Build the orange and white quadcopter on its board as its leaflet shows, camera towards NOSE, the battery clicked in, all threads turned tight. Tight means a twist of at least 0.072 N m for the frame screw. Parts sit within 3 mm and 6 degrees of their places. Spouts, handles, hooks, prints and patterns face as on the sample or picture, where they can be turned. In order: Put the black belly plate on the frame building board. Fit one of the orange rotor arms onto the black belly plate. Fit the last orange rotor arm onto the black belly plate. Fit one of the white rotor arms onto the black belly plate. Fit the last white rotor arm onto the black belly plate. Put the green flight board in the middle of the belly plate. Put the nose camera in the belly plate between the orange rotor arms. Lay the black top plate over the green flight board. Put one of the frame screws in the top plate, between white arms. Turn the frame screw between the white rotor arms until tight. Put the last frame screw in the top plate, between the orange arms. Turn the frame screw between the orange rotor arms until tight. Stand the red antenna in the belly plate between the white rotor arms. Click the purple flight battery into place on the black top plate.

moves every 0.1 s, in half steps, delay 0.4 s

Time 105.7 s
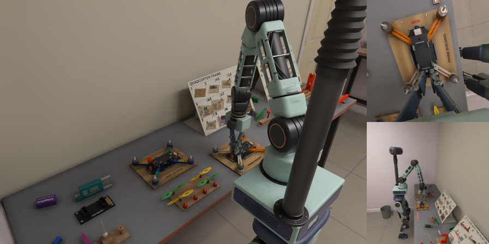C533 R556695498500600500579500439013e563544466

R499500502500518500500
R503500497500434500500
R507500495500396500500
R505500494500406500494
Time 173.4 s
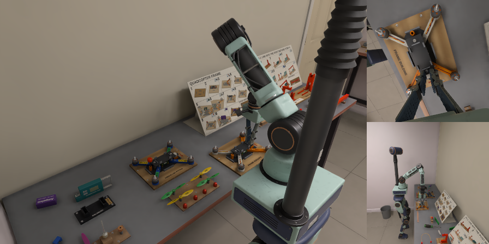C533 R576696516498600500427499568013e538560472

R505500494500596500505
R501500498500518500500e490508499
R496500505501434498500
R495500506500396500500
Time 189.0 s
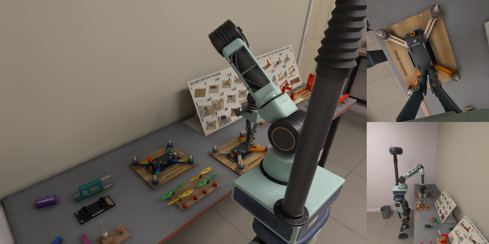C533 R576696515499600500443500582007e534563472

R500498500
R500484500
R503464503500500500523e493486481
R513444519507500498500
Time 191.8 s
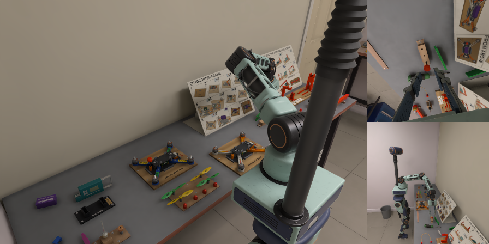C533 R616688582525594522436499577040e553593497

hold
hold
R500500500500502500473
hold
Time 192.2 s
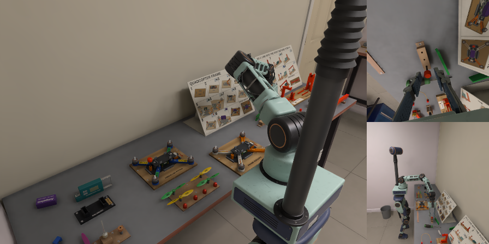C533 R616693582525594522436499577040e553596498

hold
hold
hold
hold
hold
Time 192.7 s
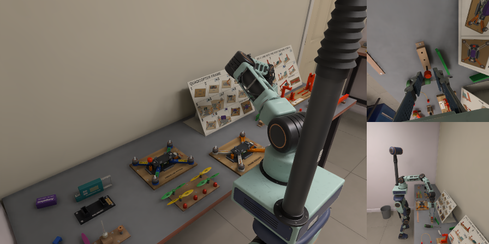C533 R616693582525594522436499577024e553596498

hold
R500490500
R500474500
R498452499
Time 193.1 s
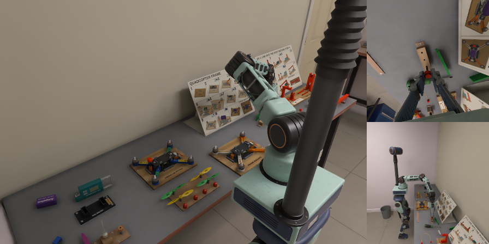C533 R616693582525594522436499577020e553597498

R494434495502498501500
R481418476505498507500
R465410455507498511500e468410454
R445428432508498515500
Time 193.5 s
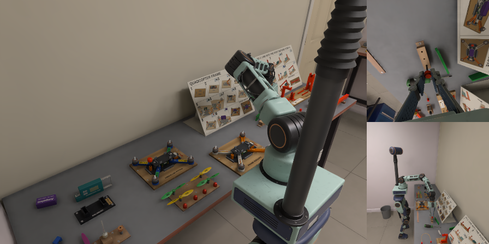C533 R616689582525594522436499577020e553593497

R432454416509498518500
R429476408509498521500
R424490404507496519500e491410421
R422498403503496515500e487430426
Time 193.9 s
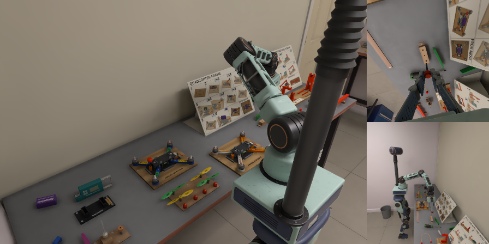C533 R610671575519594527435491575020e547574487

R424500404498498512500e484442426
R424502404495500509500e482450425
R425502403492500506500e481458424
R425502403489500501500e467470422
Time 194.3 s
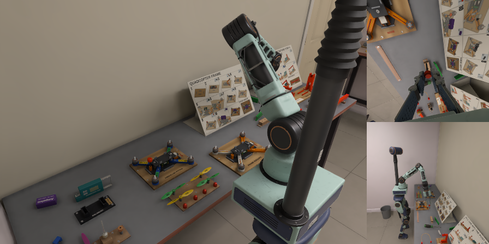C533 R594666554505594535435477573020e544553469

R425500403485502496500e449486420
R425502403483504489500e425504413
R427508404484504479500
R427518404491504474500
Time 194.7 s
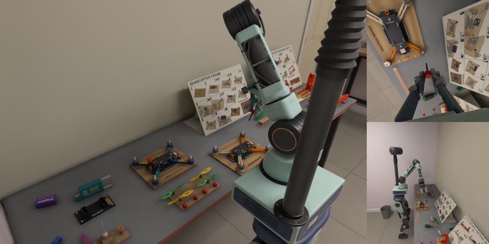C533 R578666532500595531436476573020e540543451

R432530411496504473500
R447550429500502479500
R462564452500502487500
R481558476500502494500
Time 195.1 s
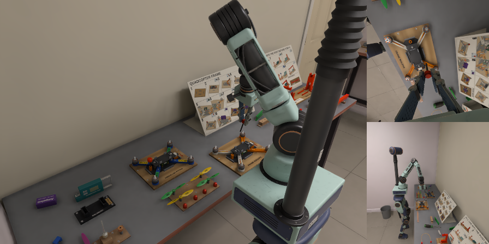C533 R562668510511597521436491576020e522547429

R494542492
R498522499
R499506502
hold
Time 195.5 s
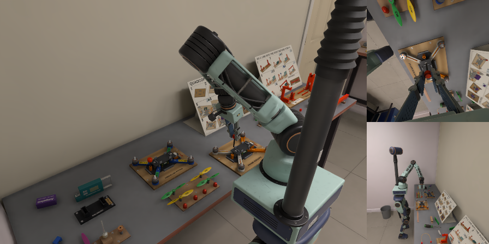C533 R552680495526594521437500578020e509559418

R500500500
hold
R501504498502500501500e499500502
R501508498500500503500
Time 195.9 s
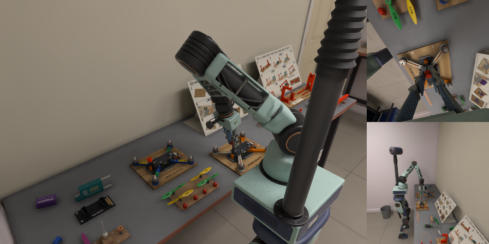C533 R552684495526594521437500578020e509559420

R501508498
R500506500
R500506500
R500506500
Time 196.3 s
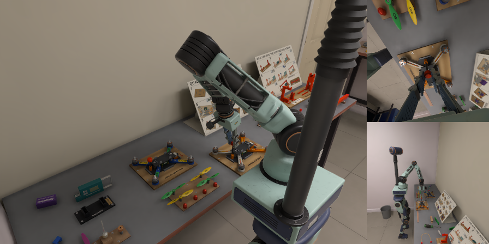C533 R552685494525595521437499578020e509559421

hold
hold
R500506500
R500510500
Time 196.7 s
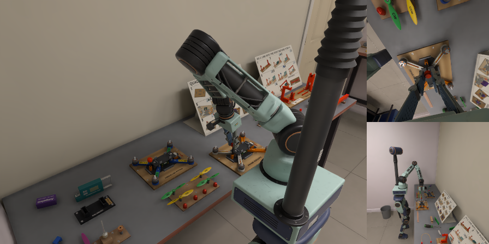C533 R552686494525595521437499578020e509559422

R500512500
R500512500
R500514500
R500514500
R500514500
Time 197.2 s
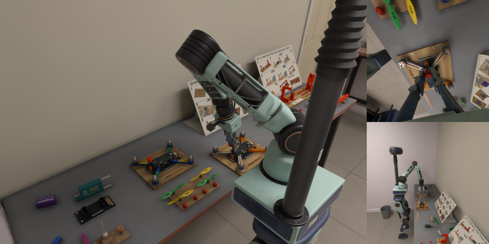C533 R552687494525595521437499578020e509559423

R500514500
R500514500
R500514500
hold
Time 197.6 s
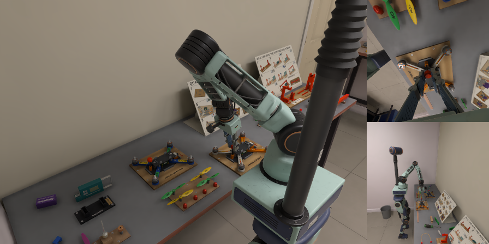C533 R552689494524595521437499578020e508560425

hold
R500504500
R500502500500500500512
R500500500
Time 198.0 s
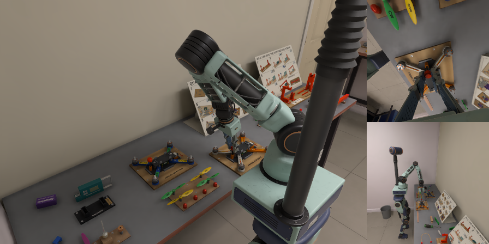C533 R552691494525595521437499578020e508560427

R500500500
hold
R500498500
R500484500
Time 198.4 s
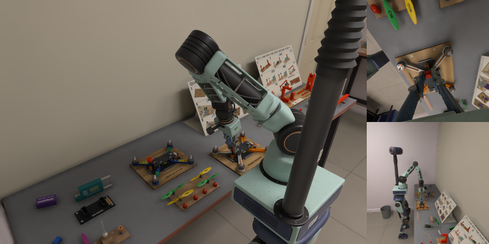C533 R552691494525595521437499578030e508560426

R496468499499500502520
R473456495
R445454490498500506500
R414466484497502513500
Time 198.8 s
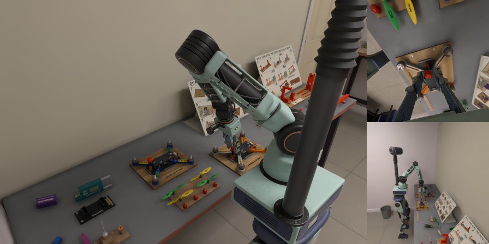C533 R552690494525595521437499578032e509560425

R393480480495502522500e511488459
R382492479494504529500
R380498477494504532500
R379500479497506534500
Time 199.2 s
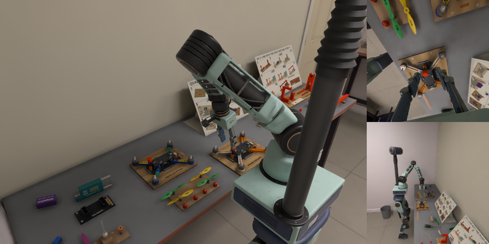C533 R541680492519596519438497578052e510557413

R381500480499506536500e524476499
R378500477500508534500
R379500479504508529500
R381498480503508524500
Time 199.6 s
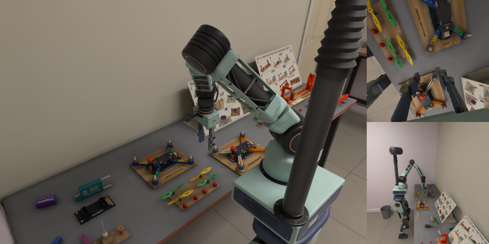C533 R515679486498599515443487581052e514552410

R382498479502508520500e487514478
R382500479497508516500e477526475
R380500477495508512500
R382500479494508508500
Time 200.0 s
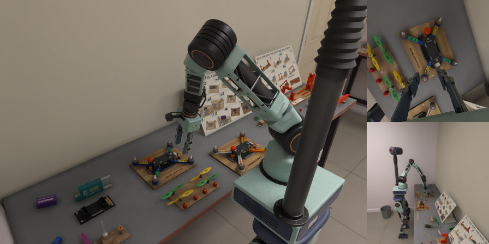C533 R488679481478596517452474584052e516551408

R383500477490508505500
R383500477486508504500e461550496
R382500479483508504500e458556509
R382502479481508504500e461554525
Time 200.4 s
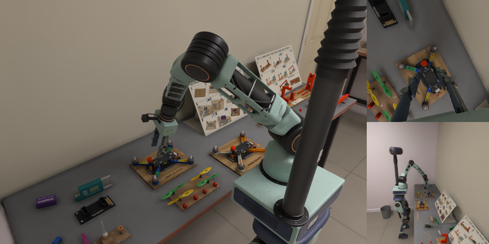C533 R462679475471595515460474588052e510558402

R383502477478506505500e465552538
R382500479476504506500e467556548
R383498480478502507500e470560554
R393500480484502507500
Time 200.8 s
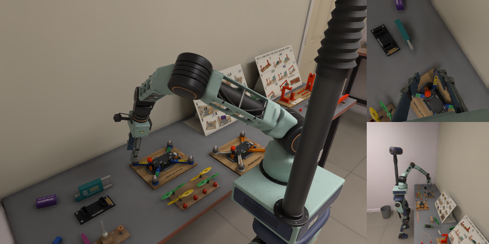C533 R437679469471596505466485593052e501570403

R408500485490500505500
R431498489493500505500
R455498494
R480498499
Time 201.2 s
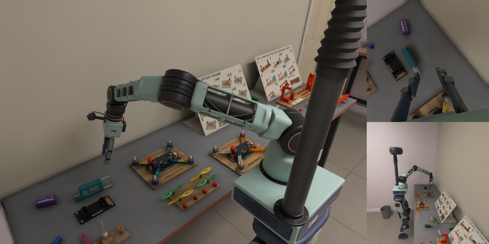C533 R412679464469595491468499595052e494584414

R493500502
hold
hold
hold
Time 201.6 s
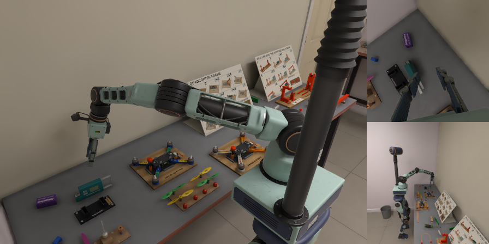C533 R402679462468594488468502595052e492591419

B500503500
B500508500
B500514500
B500519500
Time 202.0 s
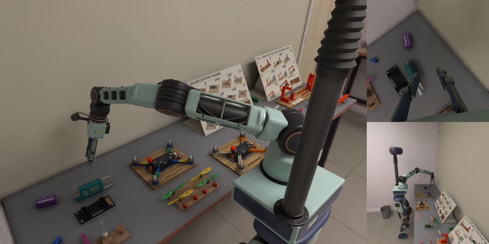C533 R401679462467594488468501595052e492591419

B500523500
B500527500
B500531500
B500533500
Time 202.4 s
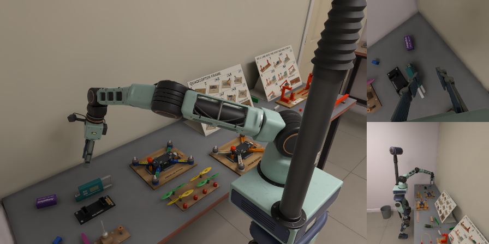C533 R397679459467594488468501595052e488591416

B500534500
B501535500
B501535500
R500500500 B500534500
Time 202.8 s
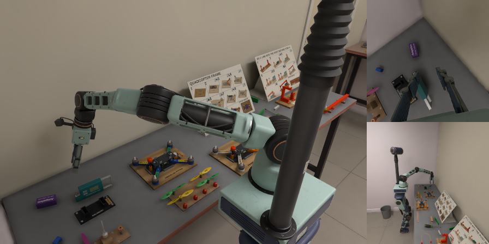C533 R387679450467594488468501595052e477591407

B500532500
B500529500
B500526500
B500522500
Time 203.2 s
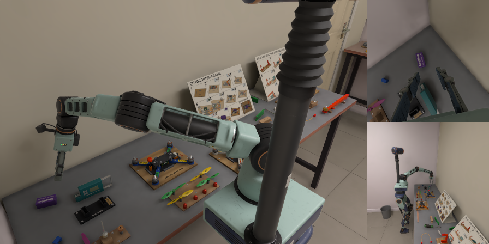C533 R375679440467594488468501595052e465591397

B500517500
B500512500
B500507500
hold
